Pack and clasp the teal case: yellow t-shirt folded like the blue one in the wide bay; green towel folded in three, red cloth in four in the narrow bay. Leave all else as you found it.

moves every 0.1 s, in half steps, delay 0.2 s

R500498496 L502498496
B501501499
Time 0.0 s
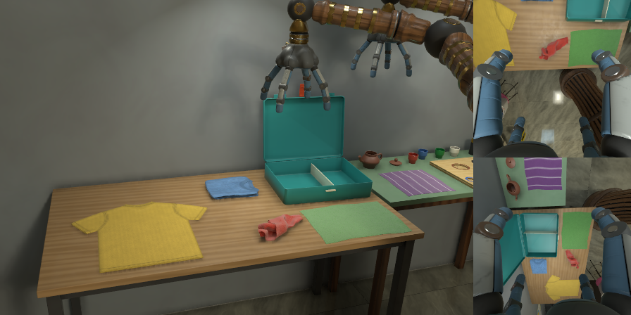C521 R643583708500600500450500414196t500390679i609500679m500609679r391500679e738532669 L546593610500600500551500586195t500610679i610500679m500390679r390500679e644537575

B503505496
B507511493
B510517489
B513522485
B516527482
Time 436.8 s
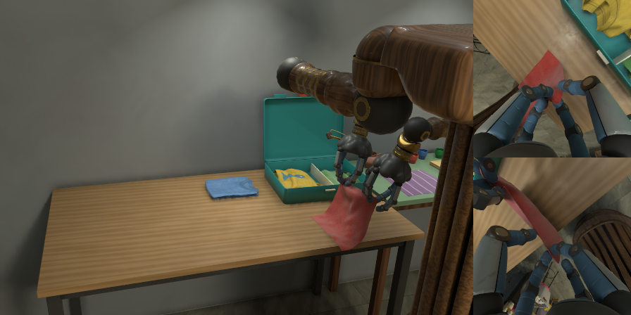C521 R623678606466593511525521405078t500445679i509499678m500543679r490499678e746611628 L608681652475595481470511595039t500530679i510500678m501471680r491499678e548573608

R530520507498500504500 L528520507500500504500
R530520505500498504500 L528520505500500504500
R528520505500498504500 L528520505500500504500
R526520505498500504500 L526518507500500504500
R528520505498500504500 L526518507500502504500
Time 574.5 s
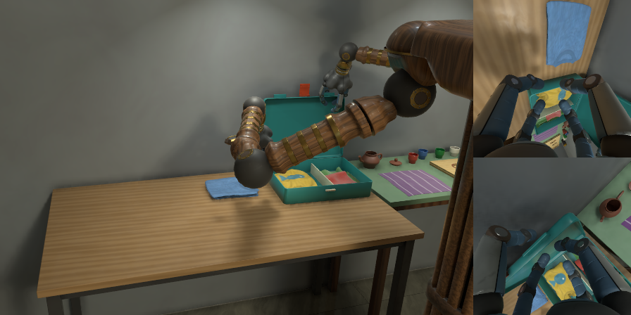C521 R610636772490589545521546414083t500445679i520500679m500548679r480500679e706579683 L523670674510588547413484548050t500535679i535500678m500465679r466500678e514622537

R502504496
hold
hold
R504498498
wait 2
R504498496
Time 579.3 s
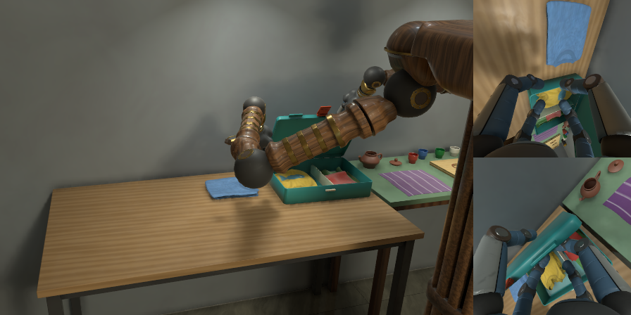C521 R621643725486579560519561423083t500445679i520500679m500548679r480500679e736592683 L523670674510588547413485548050t500535679i535500678m500465679r466500678e514622537

R507510480
R507512478502500500500
R507512476504500500500
R509512474504500500500
R509514474504500500500
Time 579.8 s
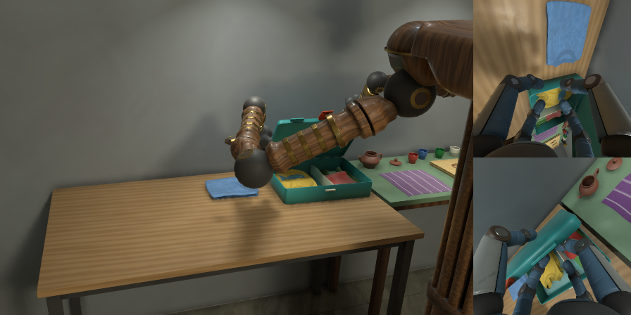C521 R623646720485577562518564425083t500445679i520500679m500548679r480500679e737595682 L523670674510588547413485548050t500535679i535500678m500465679r466500678e514622537

R509518474504500502500
R509518474504500502500
R509520474504500500500
R509522474504500500500
R509522474506500502500
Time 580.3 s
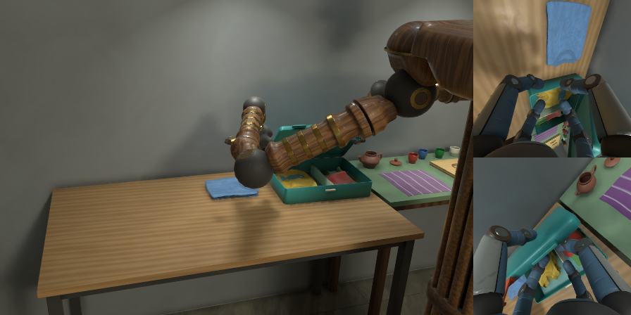C521 R624651714484574565518567428083t500445679i520500679m500548679r480500679e739599681 L523670674510588547413485548050t500535679i535500678m500465679r466500678e514622537

R509524472506500502500
R509526472504500500500
R507528472504500500500
R507528474506500502500
R507528476506500502500i499500501
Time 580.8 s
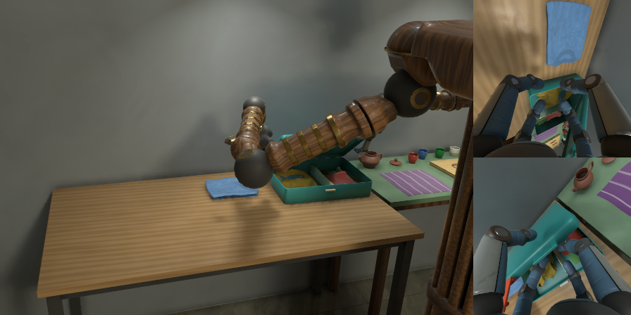C521 R626658707484571568517570431083t500445679i520500679m500548679r480500679e740604679 L523670674510588547413485548050t500535679i535500678m500465679r466500678e514622537

R509530476506500500500
R509530476506500500500
R507530478506500502500
R507532480506500502500i500500499
R507532480506500500500i500500498
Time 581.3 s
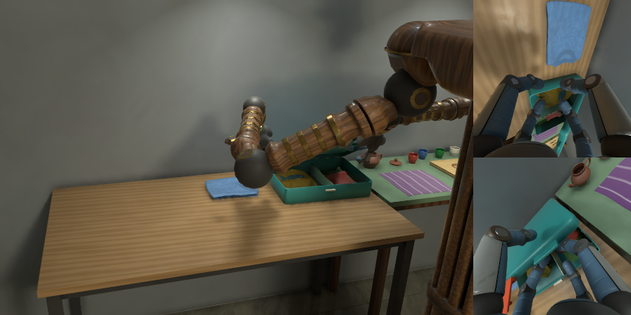C521 R627666701483567572516574435083t500445679i520500680m500548679r480500679e740610677 L523670674510588547413485548050t500535679i535500678m500465679r466500678e514622537

R507532480506500502500
R506532482506500502500
R506532484506500502500i501499501
R504530486506500500500r500499499
R504530486506500500500r501499499
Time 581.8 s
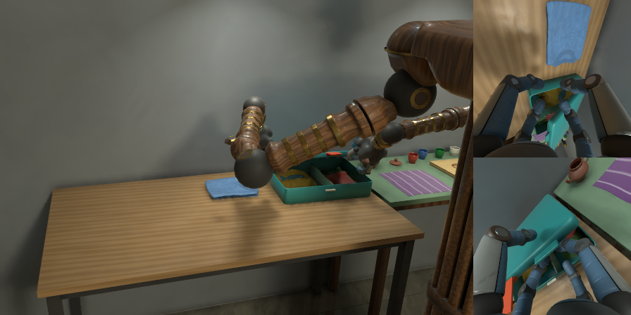C521 R628675696482562576515578440083t500445679i519500678m500548679r480500679e739616675 L523670674510588547413485548050t500535679i535500678m500465679r466500678e514622537

R506530486506500502500i500500501
R506530488506500502500i499500501r500499500
R506528490506500502500i498500501
R504526490506500502500i498499500r499499501
R504526492i499500499
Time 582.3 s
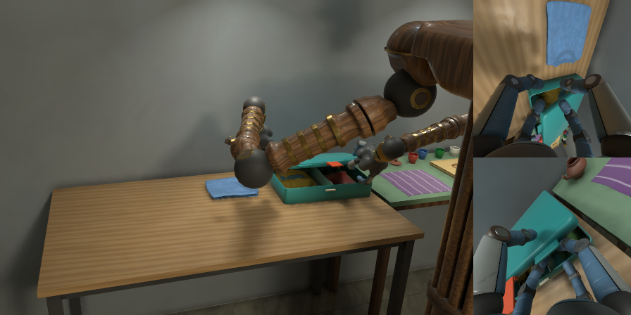C521 R629684693481557580514582444083t500445679i520500680m500548679r481500678e738621672 L523670674510588547413485548050t500535679i535500678m500465679r466500678e514622537

R504524492504500500500i500500499r499499502
R504522492506500500500
R502520494506500502500r501500500
R502518494504500502500r502500499
R502516496504500500500r503500497
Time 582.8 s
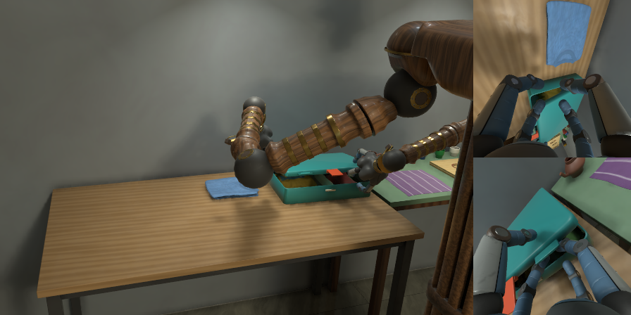C521 R630691691480553582513585448083t500445679i519500679m500548679r479500680e736625670 L523670674510588547413484548050t500535679i535500678m500465679r466500678e514622537

R502514498504500500500r501500497
R504512496i501499500
R504510496502500502500r498499499
R504506494i501498499r497499501
R504504490r497498503
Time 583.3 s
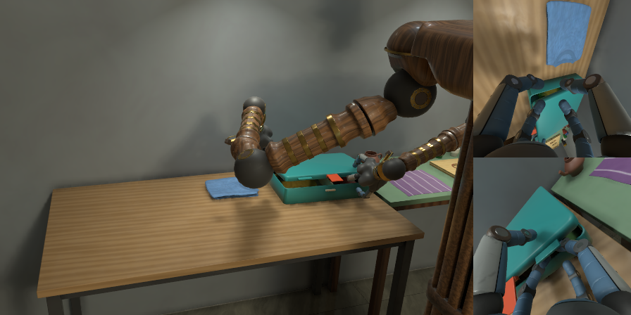C521 R630696691480550584512586451083t500445679i520500679m500548679r481500677e735627669 L523670674510588547413485548050t500535679i535500678m500465679r466500678e514622537

R504504488r501498502
R504504488i501499500r503499501
R504504488i500500501r504500501
R504506490r504501500
R504508492i498501501r501501499
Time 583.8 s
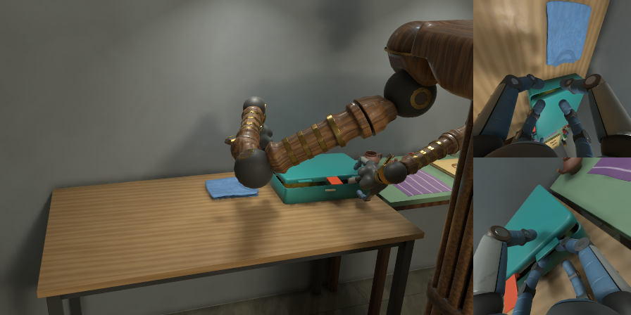C521 R630697688480550584512587452083t500445679i521499678m500548679r480499680e735628668 L523670674510588547413484548050t500535679i535500678m500465679r466500678e514622537

R504508492i497502501r497501499
R504508494i496502500r498500499
R502508496i496501499r496499499
R502508496i499499499r497498499
R502508494i502498499r497497500
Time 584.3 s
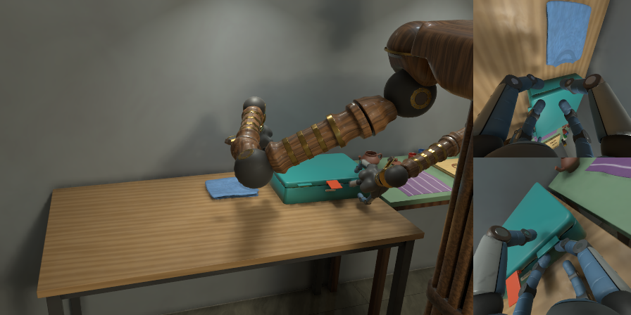C521 R631700687480550584512587452083t500445679i518502680m500548679r481501679e734630667 L523670674510588547413484548050t500535679i535500678m500465679r466500678e514622537

R504506490
R504506488r501500501
Rr502501501
Rr502502500
hold
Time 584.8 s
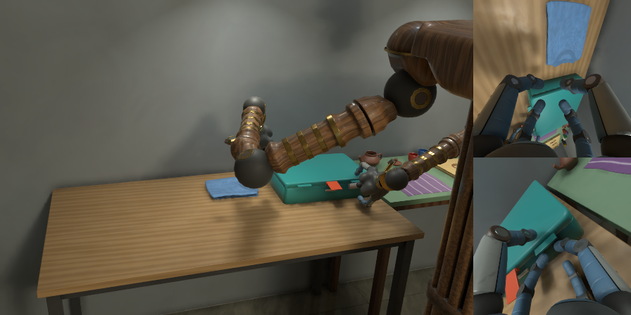C521 R631702685480550584512587452083t500445679i519500679m500548679r478499679e734631666 L523670674510588547413484548050t500535679i535500678m500465679r466500678e514622537

hold
Rt500474501i493500499m500493502r507500499
hold
Rt500476499i493500499m500493501r507500499
Ri493500499m500493501r507500499
Rt500495499i495500500m500493501r506500499
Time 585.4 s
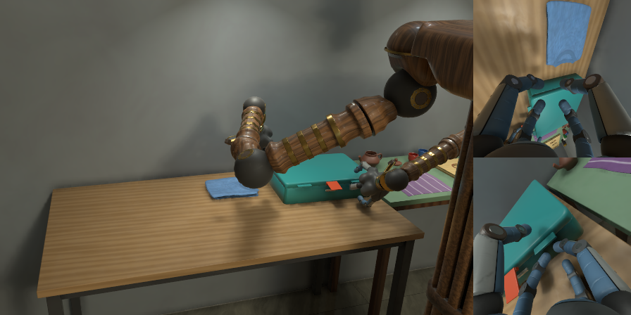C521 R631702685480550584512587452101t500422680i514500678m500543681r485500678e734631666 L523670674510588547413485548050t500535679i535500678m500465679r466500678e514622537

Ri498500501m500493501r504500500
Rm500493501r501500501
Rm500493500
Rm500491499
Rm500490498
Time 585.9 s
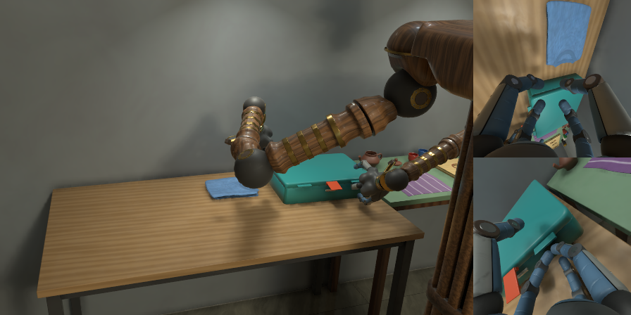C521 R631702685480550584512587452098t500415679i510500679m500533682r490500678e734631666 L523670674510588547413485548050t500535679i535500678m500465679r466500678e514622537

Rm500489497
Rm500491497
Rm500494498
R504498496 L508498502
Rm500499500 L514498504498500500500
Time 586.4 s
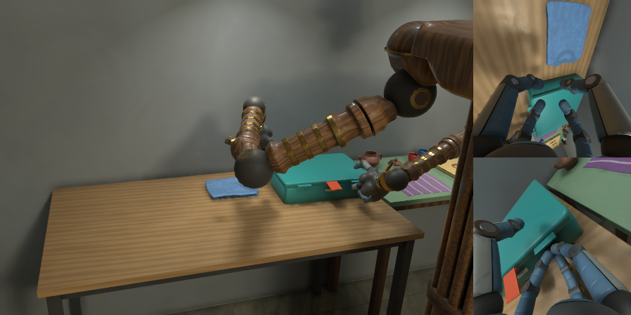C521 R631702685480550584512587452084t500415679i510500679m500519679r490500679e734631666 L523670674510588547413485548050t500535679i535500678m500465679r466500678e514622537

R504498494 L520498509496500500500
R504498492 L524498511496500502500
R504498492 L530500515496500502500
R504498492 L532500517496500500500
R504496490 L536500519496502500500
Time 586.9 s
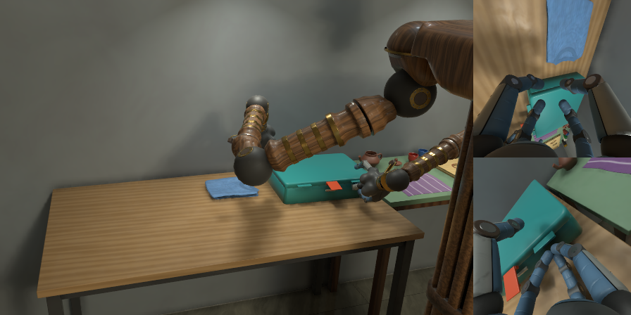C521 R632702684480550584512587451083t500415679i510500679m500518679r490500679e734631666 L527670676510589545413485548050t500535679i535500678m500465679r466500678e513622542

R502494488 L539502521494500502500
R502494488 L543504521494500502500
R502494488 L543504523494500502500
R502492490 L541502523494500502500e503490548
R502490490 L541504523494500502500e503488548
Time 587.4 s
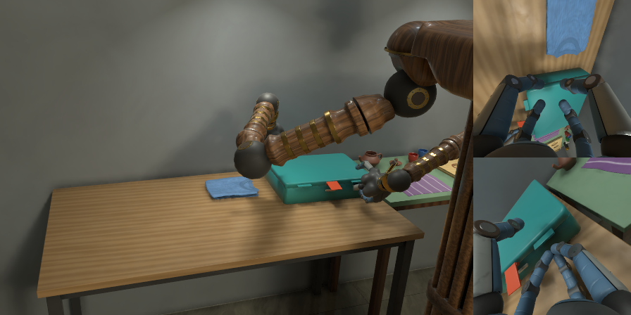C521 R632701681480550584512587451083t500415679i510500679m500518679r490500679e734632666 L537672682510591540414488549050t500535679i535500678m500465679r466500678e514621553

R502490492 L539506523494500502500
R502492492 L539504525494500500500
R500490492 L541504525494500500500
R500490492 L541506523492500502500
R498490494 L539508525490502504500
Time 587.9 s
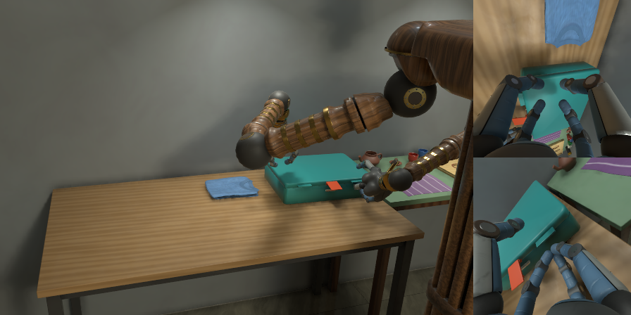C521 R632699679480550584512587451083t500415679i510500679m500518679r490500679e734632666 L548674689509594534414490550050t500535679i535500678m500465679r466500678e515618566

R498488496 L541508527490502504500
R494482494 L543510529490500504500
R490476494 L547510531488500504500
R486472492 L547510533488500504500
R482470492 L547512533488500504500
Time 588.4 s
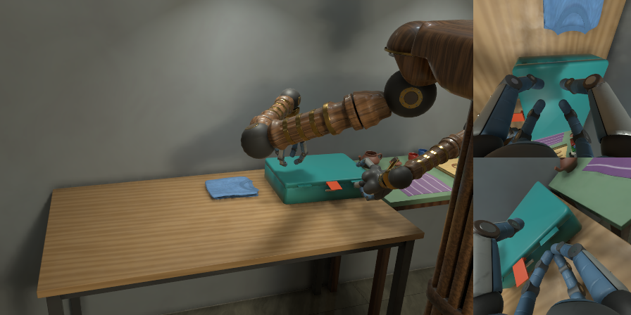C521 R630696677480550584512587451083t500415679i510500679m500518679r490500679e732631666 L559677697507597524414493551050t500535679i535500678m500465679r466500678e520615584

R478470489 L543514531486500504500e538482575
R476472489 L539514529486500504500e538480571
R474478489 L529514523488500506500
R474482491 L522516513488500504500
R470490491 L514514506490500504500
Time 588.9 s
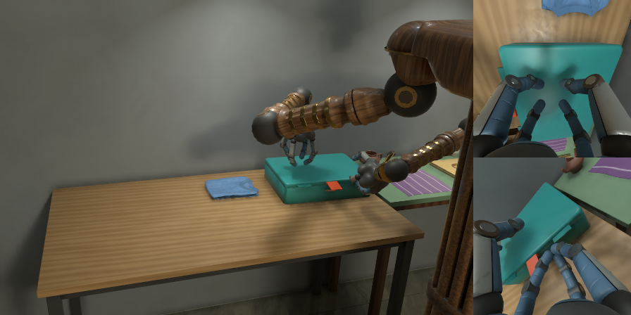C521 R624688675480550584512587451083t500415679i510500679m500518679r490500679e725631667 L570681706504599511414498552050t500535679i535500678m500465679r466500678e530611602

R468496493 L506514502494500504500
R464500493 L502514498496500502500
R462500497 L502514498496500502500
R462500499 L502512498
R464500499 L504510498498500502500
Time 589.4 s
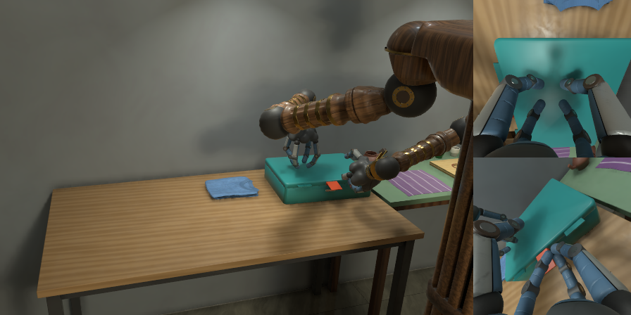C521 R615687673480550584512587451083t500415679i510500679m500518679r490500679e716633665 L571686707501600503414500552050t500535679i535500678m500465679r466500678e534611608

R468500499 L502510498498500502500
R472500501 L502508498498500502500
R478500499 L502504500
R484500500 L504502500498500500500
L504500498
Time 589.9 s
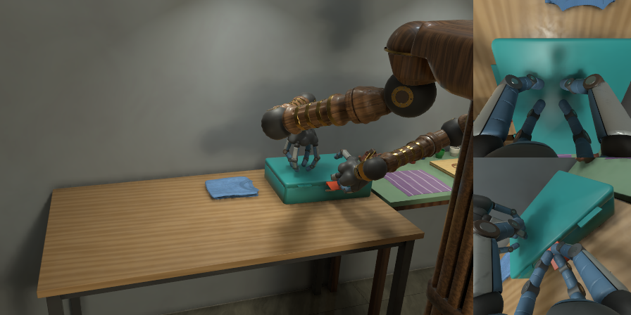C521 R605687674480550584512587451083t500415679i510500679m500518679r490500679e708633663 L571689707500600501414500552050t500535679i535500678m500465679r466500678e535612609

R500498498
L502498498
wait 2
R502500500 L502500498
R502504500 L502502498
R502506500 L502504498
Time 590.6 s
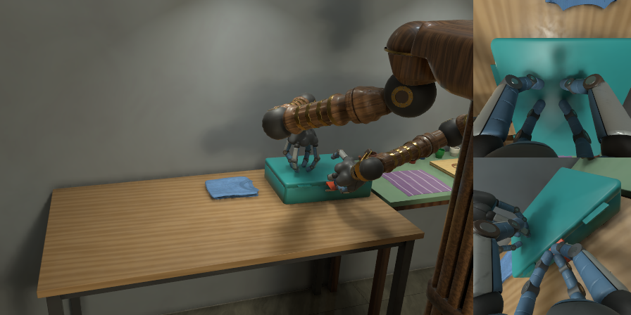C521 R603688674480550584512587452083t500415679i510500679m500518679r490500679e707633663 L572690707500600500414500552050t500535679i535500678m500465679r466500678e536612609

R502506500 L502504498
R502508500 L502504498
R502512500 L502504498
R502514498 L502508498
R502512498 L502510500
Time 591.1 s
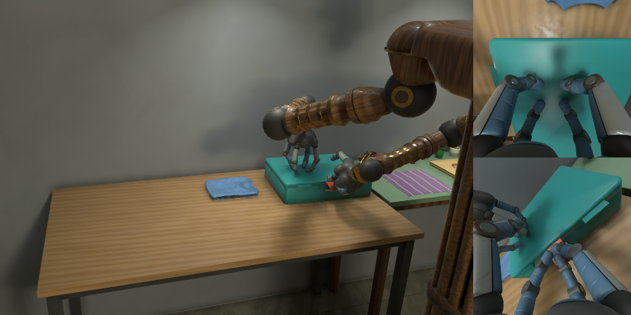C521 R603690674480550584512587452083t500415679i510500679m500518679r490500679e707634662 L572691707500600500415500552050t500535679i535500678m500465679r466500678e536612609

R504512496 L502512500t500500501
R504514496m500502501 L502514498i500500501r499500501
R502514496 Lt500500502i499501501
R502512496m500503501 Lt500501502i499501502
R502512496m500501501
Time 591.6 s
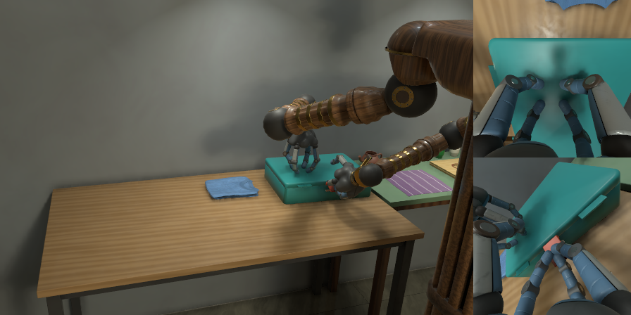C521 R603694673480550584512587452082t500415679i510500679m500517679r490500679e707636661 L571691707500600500414500552050t500534679i535500679m500465679r466500679e536612609

R502512496m500499500 Lt500502499i501501500m500501500
R502512498m500499500 Lt500503499i502501499r499501500
R502514500 Lt500504498i502502499m500501500
R502514502 L502514498i502501499
R502512502 Lt500502500i501500500m498500501r498498501
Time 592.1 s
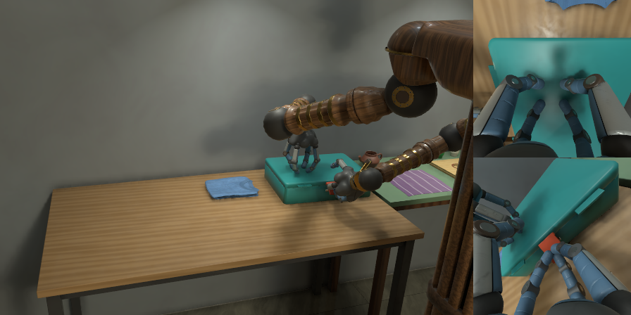C521 R604698673480550584512587452082t500415679i510500679m500517679r490500679e707637660 L572691707500600500415500552050t500536678i535501678m501466678r466501678e536612609

R500512502 Lt500499501i500499501m497499502r497497502
R500512504
R502512504 Lt500496502i498499502m499498501r498498502
R502512504 Lt500495502i497499502m499497501
R500512504 Lt500495502i496499502m499496501r497499502
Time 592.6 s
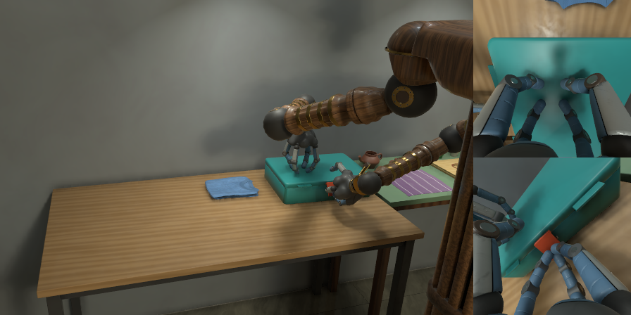C521 R603702674480550584512587452082t500415679i510500679m500517679r490500679e707638659 L571691708501600500414501552049t500535678i535500678m500466679r466500679e536613609

R500510504 Lt500497502i497501501m500497501
R502510502 Lt500500501i500502500r496502501
R502508502 Lt500503499i503504499m502500500r497504500
R502506502 Lt500505498i504501499m501502499r500502499
Lt500507497i506500499m502503500r501502499
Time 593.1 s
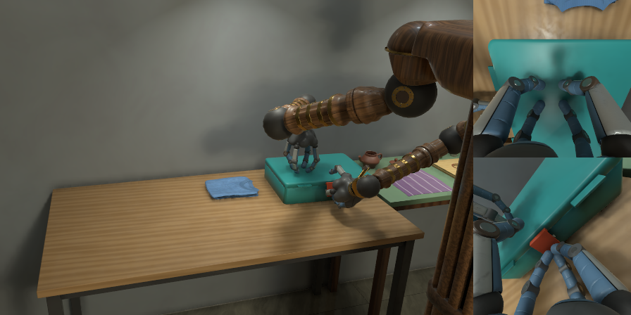C521 R603705675480550584512587452082t500415679i510500679m500517679r490500679e707639658 L571691708499600501414499552048t500532680i532500679m499464679r465499679e536612609

R500502500 Lt500507497i507498500r501501499
Lt500506499i508496501r501499500
Lt500499501i507495502m499499502r500496502
R502498498 Lt500496502i503495503m498498503r499494503
hold
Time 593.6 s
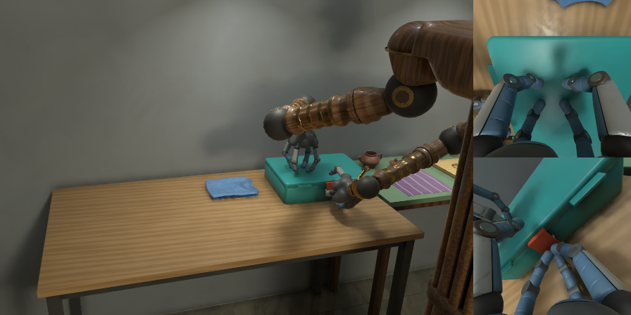C521 R603706675480550584512587452082t500415679i510500679m500517679r490500679e707639658 L572691708501600500415501552053t500540677i538499677m501467678r467501678e537613609

R502500500 Lt500496501i496503501m499498500r498499501
Lt500498501i494506501m499498500r496500500
R502502502 Li492508501m499497499r495501499
R500504502 Li494509501m499496500r495501500
R500504504 Lt500501501i499507501r496502500
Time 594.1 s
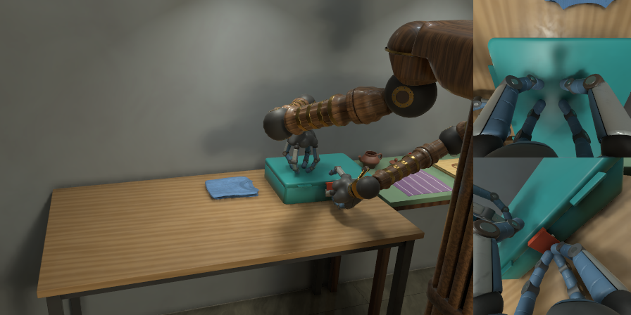C521 R603706675480550584512587452082t500415679i510500679m500517679r490500679e707639658 L571691708500600500414500552049t500534679i531501679m500465678r465500678e536612609

R502504504 Lt500502501i506504501m500498501r500501501
R502504504
hold
R500502502 Li510490501m501502501r504499501
R500502504 Li510488501m501504502r506499501
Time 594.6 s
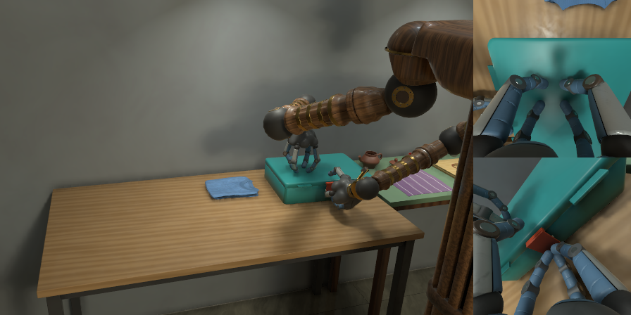C521 R603707676480550584512587452082t500415679i510500679m500517679r490500679e707640658 L572691708500600500414500552050t500534679i531506678m500464678r463501678e536612609

R502502506 Lt500503501i510488501m501505501r507498501
R502502506 Li507491501m500505501r506498501
R500502508i501500501r499499501 Li503498501m500503501r502498500
R500502508i502500501 Li498505502m499499500r497498500
Ri503499502r498498502
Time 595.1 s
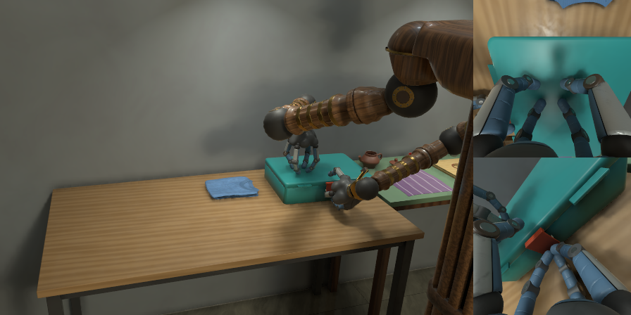C521 R603708677480550584512587452082t500415679i509500678m500517679r491500678e707640658 L572691708501600500414500552047t500535679i540492678m501469679r471500679e537613609

Ri504499502r497498502 Lt500499500i491512500m499493499r493501499
Ri504498502r495498502 Lt500498500i491512500m500493499r493503499
Lt500498500i492512500m501493499r493504499
Lt500499501i497509500m501493501r493504500
R500500508 Lt500501502i505505501m501496502r498500501
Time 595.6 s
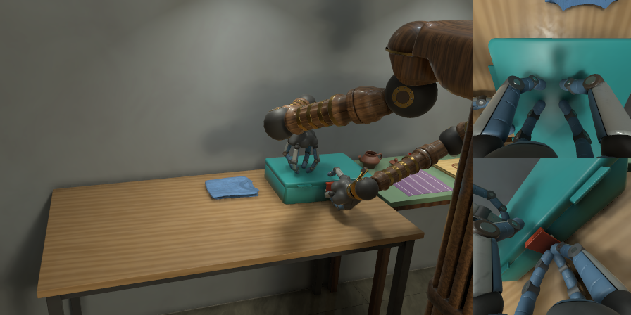C521 R603708677480550584512587451082t500415679i509500678m500517679r491500678e707640658 L571691707499600500414499552050t500533678i529503678m500463678r463501678e537612610

R500500510 Lt500502502i511498502m501500502r502498501
R500502512
R500502514i501500501r499500501 Lt500504500i508488501m500506501r507496501
R500502514i502500501 Lt500505500i508488501m500507501r505498501
R500502516r498500502 Li507488501m499507501r503499500
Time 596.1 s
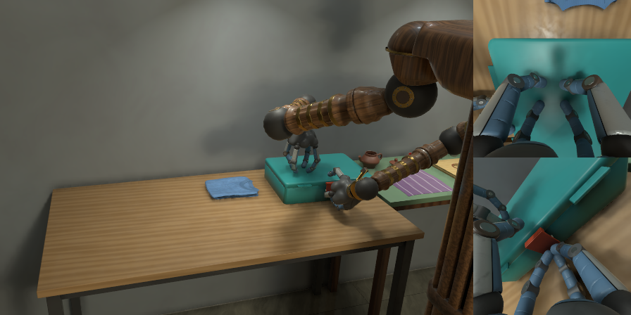C521 R603708677480550584512587451083t500415679i509500678m500517679r491500678e707640658 L571691707499600500414499552051t500534679i535503679m500464679r464500679e537612609

Ri503498502r497499503 Lt500503500i504492501m499505501
Ri504497503r495498503 Lt500501500i501497502m498501501r498500500
Ri505496503r493497504 Lt500499501i497503502m498496501r496500501
hold
Lt500497501i497509500m501493500r499501500
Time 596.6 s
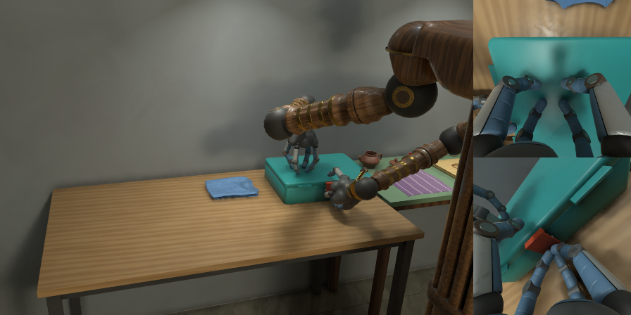C521 R602708677479550584512587451083t500415679i509501679m500518679r492501679e707639658 L572691707500600500415501552046t500537678i537494679m499471679r466499679e537612610

R500500514 Lt500497500i497512500m503493499r499501500
R500500516 Lt500497500i498512499m504493499r499502501
R500500518 Li500509499m504493499r498503501
Lt500499500i503504500m500499500r497503502
Ri501499500r497499500 Lt500502500i506496502m498502501
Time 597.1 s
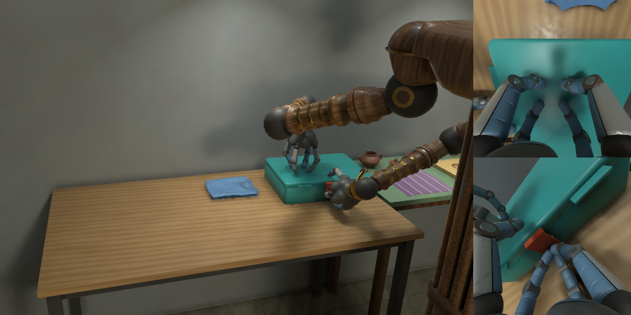C521 R602708677480550584512586451083t500415679i509501679m500518679r492501679e707639658 L571691707499600501414499552052t500533679i532507678m502462678r466500678e537612610

Ri502498501r495498501
R500500518i503498501r494497501 Li502489501m497505501r499500501
Ri504496502r493496503 Lt500502501i502488502m496507501r498498501
Ri506494503r493495504 L502512498i502493501m497505501
R500500512i506493504r495494503 L502504498t500501500i501504500m500499500r499500500
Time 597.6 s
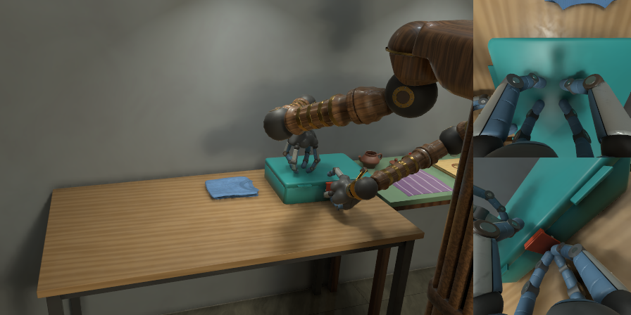C521 R602708678480550584512586451083t500415679i508502677m500518679r491501677e707639658 L572691707500600500415500552048t500534678i534499678m500466678r467501678e537613609

R502498506 L502494498i500504500m502495500r500501500
R506496500 L502480498t500501500i500504500m502493500
R508494490i501501501r501502501 L502464496t500505500i521503506m501492500r479500506
R510494484i500503500r504505500 L500454492504500500500t500511500i556501507m500489500r433499504e486478498
R513496480i498505499r504505500 L496450488506500498500t500515500i582498495m499485500r420499496
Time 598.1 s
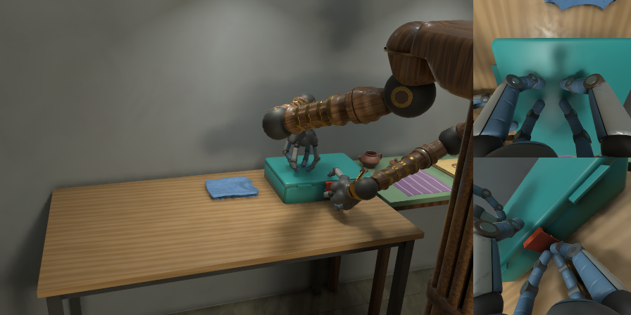C521 R603708677480550584512587451083t500415679i511497680m500518679r487497680e707640658 L571688708500600500414500552054t500536678i538503680m501462678r462501680e535611609

R512496484i499501499r501501499 L487446480508500496500t500517500i576497484m499482500r435499488
R512496490r500499499 L479448469510500496500t500518500i545497484m499481500r454500480
R514494496 L473452465510500496500t500518500i530499481m500481500r478500489
R520494501 L473460463508500496500t500518500i517499487m500481500r479500487
R524496503 L477466461t500517500i513500490m500481500r485500489
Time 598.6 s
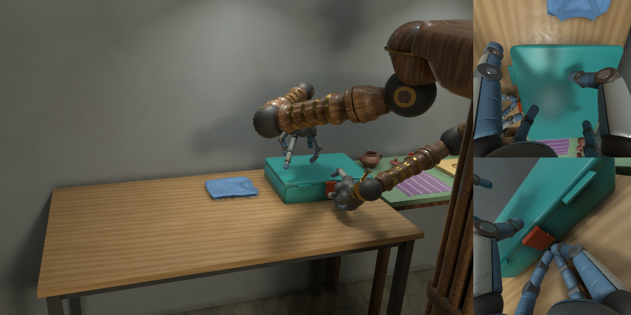C521 R606707674480550584512587452083t500415679i510501679m500518679r491501679e709640658 L567674702502600509414498552105t500562679i630500670m500438679r370500669e526608599

R526496503 L479468461500500498500t500517500i508500494m500481500r489500491
R530496507 L479468461500500498500t500517500i505500496m500482500
R530496507 L477470457t500516500m500482500r495500496e475488465
R530494507 L477470455500500500500t500515501m500482500r497500497
R530494507e520488513 L477470453502500500500t500517500m500482500r495500496
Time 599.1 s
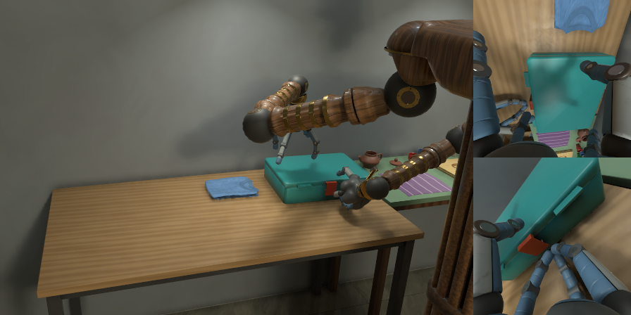C521 R613706676479550584512587451083t500415679i510500679m500518679r491501678e716639660 L560665691504599512414498552162t500590679i645500658m500409679r358500661e518607587

R530496507 L477472451t500513500r498500498
R528496505 L477472451500500498500t500508500m500494500
R526494507 L479474449t500506500
R526496509 L479476445500500500500t500502500
R528496509 L478478443500500500500
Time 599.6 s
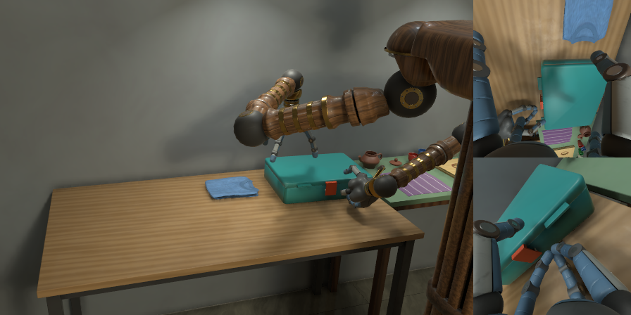C521 R621705678479550584512587452083t500415679i510500679m500518679r491501678e722636663 L553657676505599514414497551195t500611679i646500657m500390679r354500658e512606573

R528494509 L478480441
R526494511 L478482439500500498500
R524496513 L478482439502500498500e488496442
R522496511 L478484437
R520494511 L478488435
